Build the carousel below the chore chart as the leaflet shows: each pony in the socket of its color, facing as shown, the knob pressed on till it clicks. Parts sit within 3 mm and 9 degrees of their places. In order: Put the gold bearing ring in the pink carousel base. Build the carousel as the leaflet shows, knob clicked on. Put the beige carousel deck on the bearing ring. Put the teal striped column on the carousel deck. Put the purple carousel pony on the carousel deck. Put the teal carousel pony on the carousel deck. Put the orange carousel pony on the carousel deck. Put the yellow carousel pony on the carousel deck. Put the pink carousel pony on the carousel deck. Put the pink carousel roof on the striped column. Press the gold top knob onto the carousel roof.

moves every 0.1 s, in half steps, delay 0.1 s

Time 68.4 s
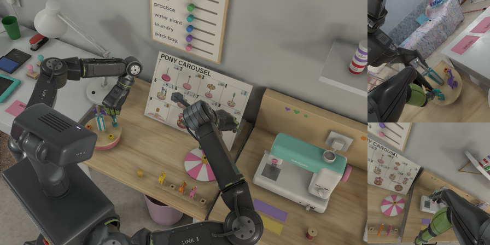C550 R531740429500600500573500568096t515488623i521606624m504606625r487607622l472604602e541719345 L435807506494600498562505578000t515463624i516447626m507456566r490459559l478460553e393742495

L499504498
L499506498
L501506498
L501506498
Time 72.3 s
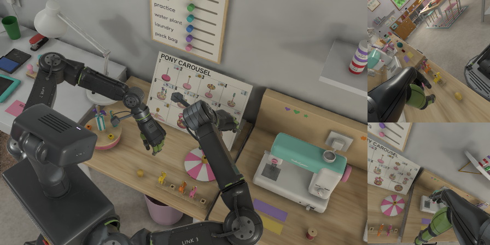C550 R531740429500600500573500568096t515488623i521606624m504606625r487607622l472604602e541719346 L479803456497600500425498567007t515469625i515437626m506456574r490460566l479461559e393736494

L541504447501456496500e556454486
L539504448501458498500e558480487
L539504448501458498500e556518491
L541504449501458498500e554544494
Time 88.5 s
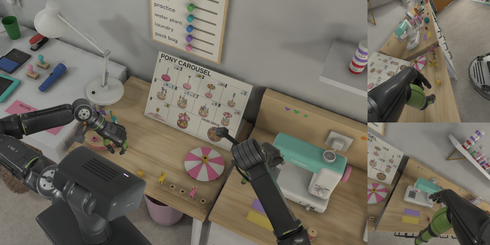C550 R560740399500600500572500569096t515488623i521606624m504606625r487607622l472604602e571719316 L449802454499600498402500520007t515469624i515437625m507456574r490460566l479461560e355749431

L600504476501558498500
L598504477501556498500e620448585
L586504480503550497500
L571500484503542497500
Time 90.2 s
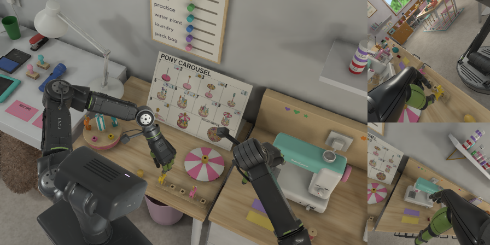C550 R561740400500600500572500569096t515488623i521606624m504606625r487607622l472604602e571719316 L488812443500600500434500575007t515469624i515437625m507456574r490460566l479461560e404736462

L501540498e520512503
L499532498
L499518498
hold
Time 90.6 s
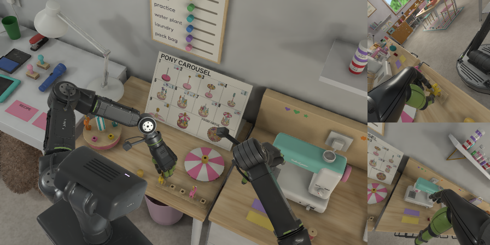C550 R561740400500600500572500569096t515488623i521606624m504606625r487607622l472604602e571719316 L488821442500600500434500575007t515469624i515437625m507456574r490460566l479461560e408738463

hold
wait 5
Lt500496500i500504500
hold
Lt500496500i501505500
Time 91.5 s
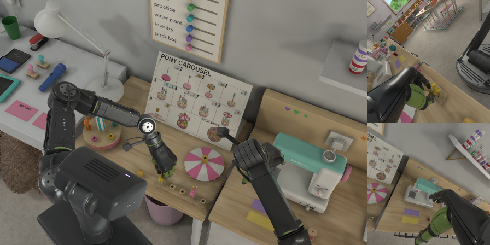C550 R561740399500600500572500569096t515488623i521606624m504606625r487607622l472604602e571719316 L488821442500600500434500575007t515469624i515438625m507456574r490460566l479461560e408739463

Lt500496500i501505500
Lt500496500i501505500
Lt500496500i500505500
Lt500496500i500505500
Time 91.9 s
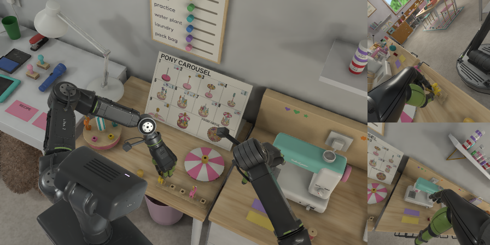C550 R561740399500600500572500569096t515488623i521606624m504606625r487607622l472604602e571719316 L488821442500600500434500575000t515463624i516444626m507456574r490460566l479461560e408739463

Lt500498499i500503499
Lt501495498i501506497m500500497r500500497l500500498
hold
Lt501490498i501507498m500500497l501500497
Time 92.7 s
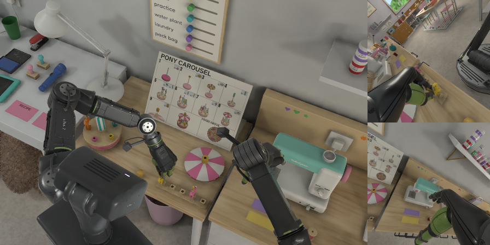C550 R561740399500600500572500569096t515488623i521606624m504606625r487607622l472604602e571719316 L488821442500600500434500575000t515461625i516446626m507456570r491460562l479461556e408739463

hold
L498488499
L498472499r500499499l500499499
L496458499500498500500
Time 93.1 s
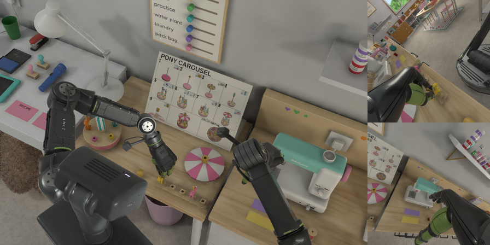C550 R561740400500600500572500569096t515488623i521606624m504606625r487607622l472604602e571719316 L488819442500600500434500575000t515462625i516446626m507456567r490459560l479460555e408739463

L493456502500490500500
L485464510500478500500
L476480518499462502500
L468490526499450502500
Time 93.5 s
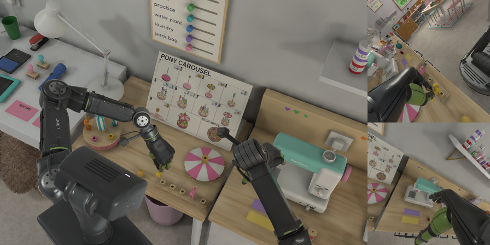C550 R561740399500600500572500569096t515488623i521606624m504606625r487607622l472604602e571719316 L485812444500600500425500566000t515462625i516446626m507456567r490458559l479459554e402736462

L462492531500442500500e424514475
L457492534502436501500e419522470
L457490534502434501500
L459490534500436500500
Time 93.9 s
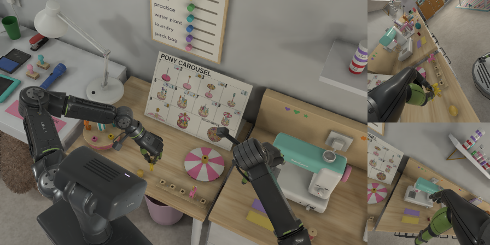C550 R560740400500600500572500569096t515488623i521606624m504606625r487607622l472604602e571719316 L477810452500600500404500527000t515462625i516446626m507456567r490458559l479459554e386738456

L460492533500436500500
L460492533500436500500
L459490534500436500500
L459492534501434502500
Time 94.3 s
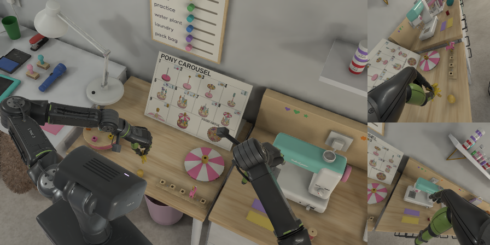C550 R561740400500600500572500569096t515488623i521606624m504606625r487607622l472604602e571719316 L468809459500600499402500478000t515462625i516446626m507456567r490458559l479459554e372741449

L460490533501434502500
L459490534500436500500
L459492534500436500500
L460492533499436502500
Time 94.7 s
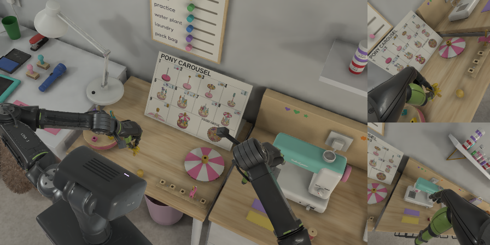C550 R561740400500600500572500569096t515488623i521606624m504606625r487607622l472604602e571719316 L459807467500600499424500435000t515462625i516446626m507456567r490458559l479459554e366744443

L460490533501434502500
L460490533502434501500
L460492533500436500500
L459492534499436502500
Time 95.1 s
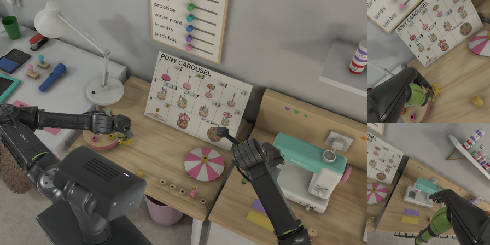C550 R561740400500600500572500569096t515488623i521606624m504606625r487607622l472604602e571719316 L450806475501600500465500406000t515462625i516446626m507456567r490458559l479459554e365744442

L460492533499436502500
L460492533499436502500
L460492533499436502500
L462490531501440502500
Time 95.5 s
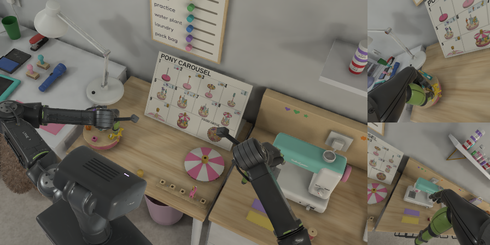C550 R561740400500600500572500569096t515488623i521606624m504606625r487607622l472604602e571719316 L440805483501600499513499401000t515462625i516446626m507456567r490458559l479459554e368743445

L465490528501444502500
L474494520500456500500
Re500502500 L484496512500472500500e514488510
L490496506499484502500
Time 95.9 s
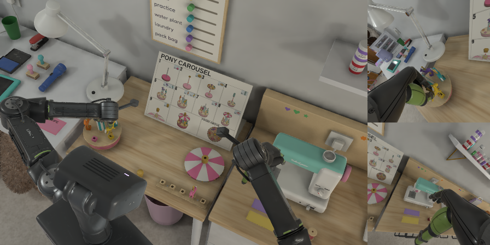C550 R561740400500600500572500569096t515488623i521606624m504606625r487607622l472604602e571719316 L434804489501600500548499412000t515462625i516446626m507456567r490458559l479459554e372741448

hold
L499498498
hold
hold
L501502496504504499500
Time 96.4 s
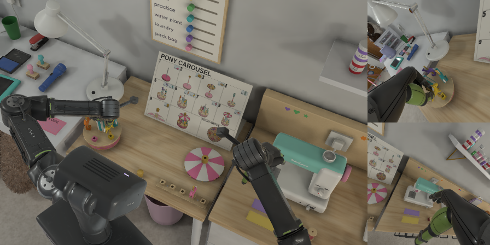C550 R561740400500600500572500569096t515488623i521606624m504606625r487607622l472604602e572719316 L433803490500600499552499415000t515462625i516446626m507456567r490458559l479459554e373740449

L499508496507508498500
L499510496509510498500
L500508494507508498500
hold
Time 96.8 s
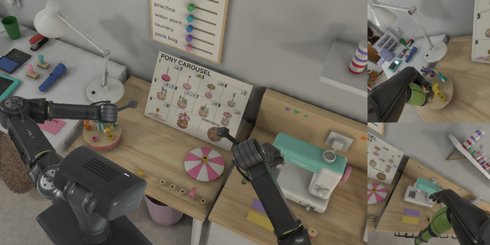C550 R561740400500600500572500569096t515488623i521606624m504606625r487607622l472604602e572719316 L433806489501600504547503412000t515462625i516446626m507456567r490458559l479459554e372741448

L499498498502502499500
hold
hold
L501498496
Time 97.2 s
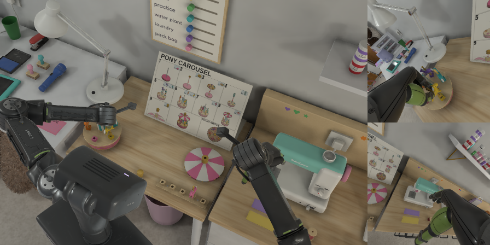C550 R561740400500600500572500569096t515488623i521606624m504606625r487607622l472604602e571719317 L433806489502600505546504411000t515462625i516446626m507456567r490458559l479459554e371742447

L501500496
L499502496
hold
L499500498
L501500498
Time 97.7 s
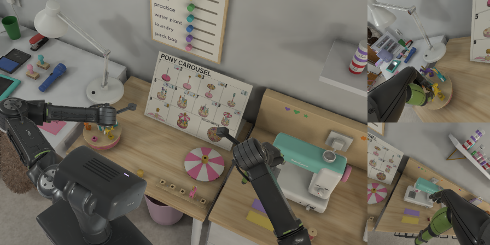C550 R561740400500600500572500569096t515488623i521606624m504606625r487607622l472604602e571719317 L433807489502600505546504411000t515462625i516446626m507456567r490458559l479459554e371742447

L501502496
hold
L499500498
L499502498
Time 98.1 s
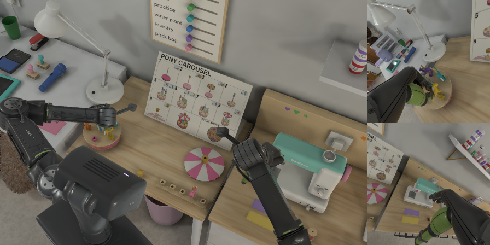C550 R561740400500600500572500569096t515488623i521606624m504606625r487607622l472604602e571719317 L433808489502600505546504411000t515462625i516446626m507456567r490458559l479459554e371742447

L499504498
L501506498
L501506496
L501504496
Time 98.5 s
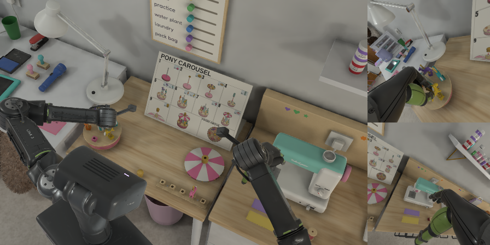C550 R561740400500600500572500569096t515488623i521606624m504606625r487607622l472604602e571719317 L433809489502600505546504411000t515462625i516446626m507456567r490458559l479459554e371742448

L501504496
hold
hold
hold
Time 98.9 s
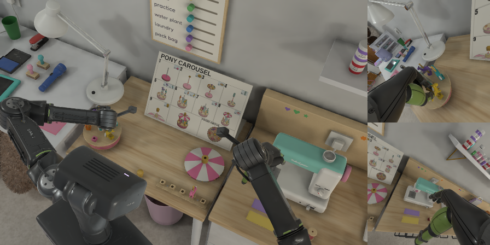C550 R561740400500600500572500569096t515488623i521606624m504606625r487607622l472604602e571719317 L433810489502600505546504411000t515462625i516446626m507456567r490458559l479459554e372742448

Lt502493498
Lt501495499i501507498
Lt500498499i500502499
Lt500501500i500499500
Lt500503500i500497500
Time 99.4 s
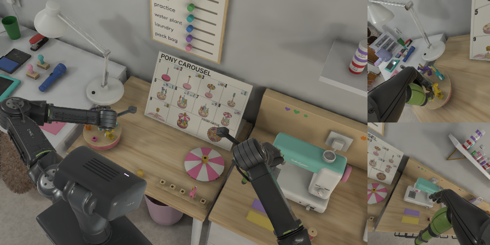C550 R561740400500600500572500569096t515488623i521606624m504606625r487607622l472604602e571719317 L433810489502600505546504411000t515462625i516446626m507456567r490458559l479459554e372742448

Lt500505500i500495500
Lt500509500i499490499m500500502r500500502l500500502
Lt500505499i499493499m500502504r500500503l500500503
Lt500502500i499496500m500502504r500500504
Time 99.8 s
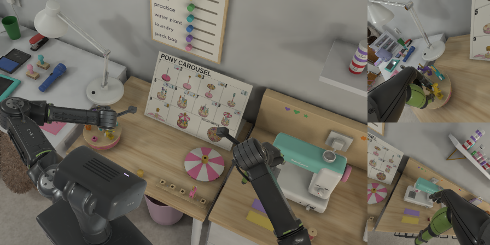C550 R561740400500600500572500569096t515488623i521606624m504606625r487607622l472604602e571719317 L433810489502600505546504411006t515469625i516439626m507456568r490459560l478459555e372742448

L501494498t500499500m500501504
L499480498498500499500i500501500r500500502l500500502
L499460498r500500502
L501446498496500499500m500499501
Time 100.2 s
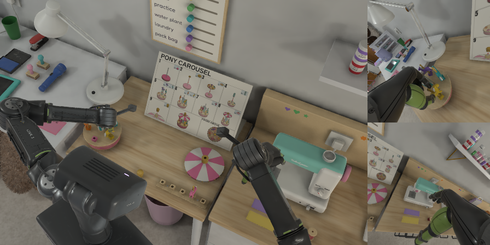C550 R561740400500600500572500569096t515488623i521606624m504606625r487607622l472604602e571719317 L433808489502600504546503411007t515469625i515437626m507458572r490459564l478460558e371742448

L505444495496502499500m500499501r500501501l500501501
L519460482498514499500r500501501
L539480465498530499500m499499501
L559494450500546500500l501501501
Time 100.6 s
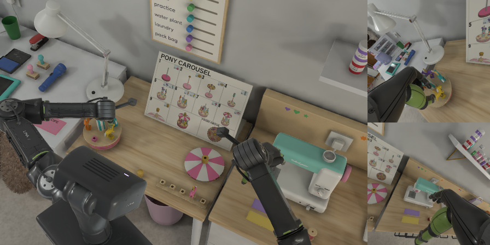C550 R560740400500600500572500569096t515488623i521606624m504606625r487607622l472604602e571719316 L436799487503600502539501408007t515469625i515438625m507457573r490459565l478460559e369742446

L573502437502556501500
L579506430499558502500m500500501
L582506429499562502500
L584508430500562500500
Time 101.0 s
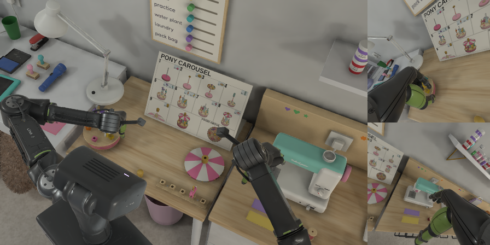C550 R561740400500600500572500569096t515488623i521606624m504606625r487607622l472604602e571719317 L454800472502600501492501400007t515469625i516438625m506457574r490460566l479461560e375740450

L584508430500562500500
L582506429500562500500
L582506429500562500500e555486527
L582506429500562500500e563484528
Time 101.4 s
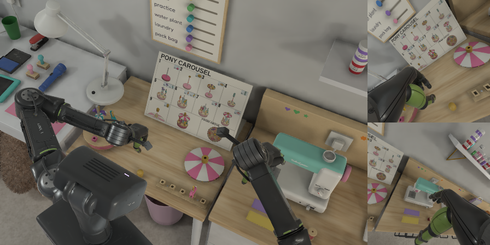C550 R561740400500600500572500569096t515488623i521606624m504606625r487607622l472604602e571719317 L472802457501600500447501415007t515469625i516438625m506457574r490460566l479461560e386737457

L581506431500562500500e568486525
L581506431500562500500e570488523
L581506431500562500500e575488521
L583506432501562498500e581488516
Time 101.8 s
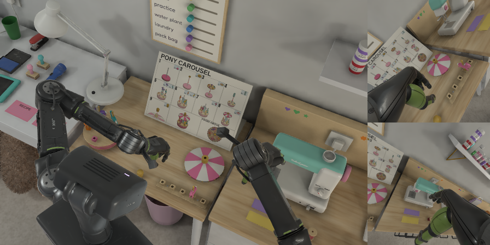C550 R561740400500600500572500569096t515488623i521606624m504606625r487607622l472604602e572719317 L491804442500600500414500449007t515469625i516438625m506457574r490460566l479461560e403734462

L581506433500560500500e586486511
L573504439500554500500e581488506
L564502449501546498500e570490501
L545502465501534498500e552490498
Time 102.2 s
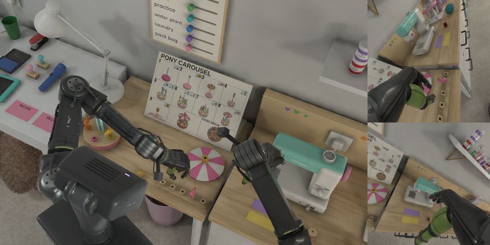C550 R561740399500600500572500569096t515488623i521606624m504606625r487607622l472604602e571719317 L505805430500600501401500484007t515469625i516438625m506457574r490460566l479461560e417732464

L527500478500520500500
L511498489498510499500
hold
hold
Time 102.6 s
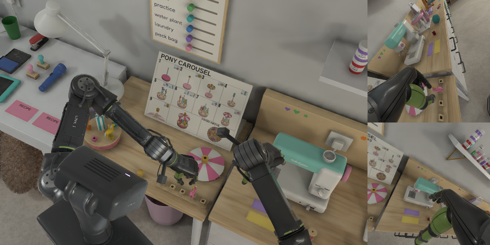C550 R561740399500600500572500569096t515488623i521606624m504606625r487607622l472604602e571719316 L511806425500600500400500498007t515469625i516438625m506457574r490460566l479461560e426730463

hold
hold
hold
L512508503
L524518504
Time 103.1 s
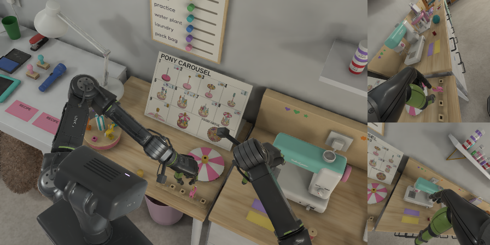C550 R561740399500600500572500569096t515488623i521606624m504606625r487607622l472604602e572719316 L510806425500600500400500498007t515469625i516438625m506457574r490460566l479461560e425730463

L532528505
L532536505
L520542503
L506542502
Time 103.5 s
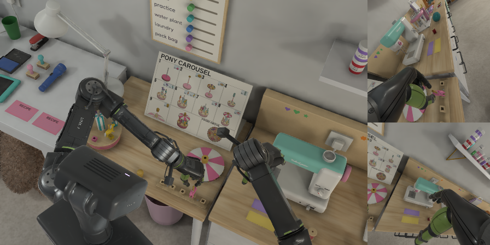C550 R561740399500600500572500569096t515488623i521606624m504606625r487607622l472604602e571719316 L517812427500600500400500498007t515469625i516438625m506457574r490460566l479461560e432734463

L498536499
L498528499
L499516498
hold
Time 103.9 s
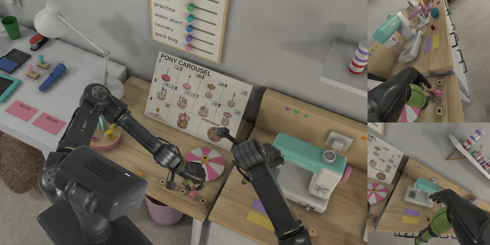C550 R561740399500600500572500569096t515488623i521606624m504606625r487607622l472604602e571719316 L518820427500600500400500498007t515469625i516438625m506457574r490460566l479461560e433741463

hold
L498498499
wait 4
L498498499
hold
hold
Lt500494500i500505500
hold
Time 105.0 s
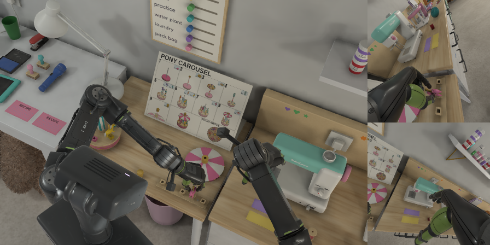C550 R561740399500600500572500569096t515488623i521606624m504606625r487607622l472604602e572719316 L518821427500600500400500498007t515469625i516438625m506457574r490460566l479461560e433741463

Li500505500
Lt500495500i501506500
Lt500495500
Lt500495500i501506500
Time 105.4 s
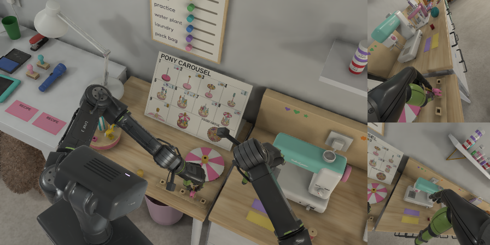C550 R561740399500600500572500569096t515488623i521606624m504606625r487607622l472604602e572719316 L518821427500600500400500498000t515463625i516443626m506457574r490460566l479461560e433741463

L498500499t501496498i501504498m500500499
Lt501494497i501507497m500500497r500500498l500500498
Lr500500497
Lt501491498i501508498m500500497l501500497
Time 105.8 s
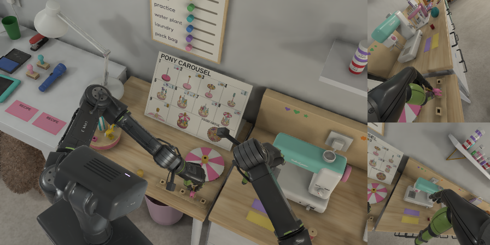C550 R561740399500600500572500569096t515488623i521606624m504606625r487607622l472604602e572719316 L518821427500600500400500498000t515462624i516445626m506457573r490460565l479461559e433741463

Lm500500497r500500497
Lt501492498m500500497r500500497l501499497
hold
Lm500500497r500499498
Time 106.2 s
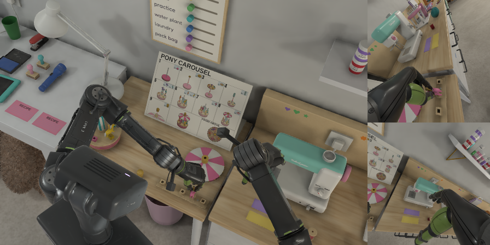C550 R561740399500600500572500569096t515488623i521606624m504606625r487607622l472604602e572719316 L518821427500600500400500498000t515461625i516445626m506457569r490460562l479461556e433741463

L498496499l500499499
L498482499e502482499
L498464499500498500500e498472499
L489454503500496500500e483470502
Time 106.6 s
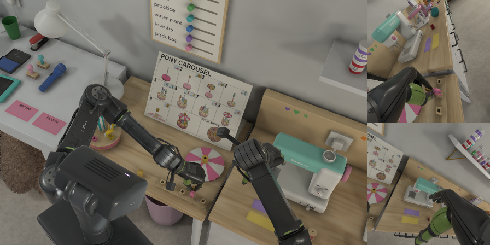C550 R561740399500600500572500569096t515488623i521606624m504606625r487607622l472604602e571719316 L517820428500600500400500498000t515461625i516445626m506456567r490459560l479460554e433740463

L473456513500490500500e466474503
L442470530500476500500e436488505
L411484546500464500500e399504505
L390490553500458500500e381514496
